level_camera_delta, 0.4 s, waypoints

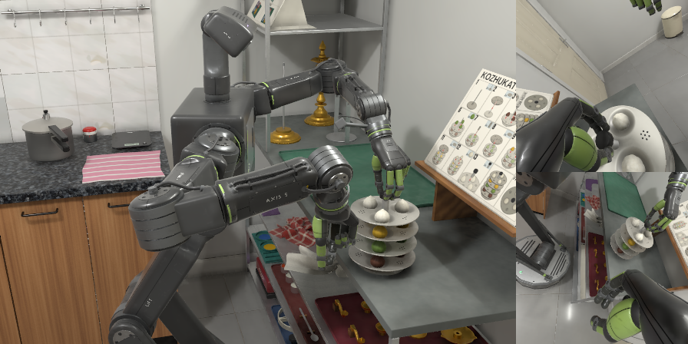R 121 578 975, -9 97 -21, 33 23 91, 18, tips 15 31 124, 23 63 126, 6 63 125, -10 40 66, -21 39 60. L 313 594 1328, 0 100 -3, -38 2 92, 24, tips 14 -27 124, 23 -64 125, 6 -67 125, -10 -43 56, -22 -42 51. Base. Camera 800, 0 37 93, 100 1 0

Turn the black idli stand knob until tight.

R500500500500500500499t500501500m500500500r500500500l500500500 L501501501499578500486t503486497i500506498m500507498r500500500l500500500 B500500500
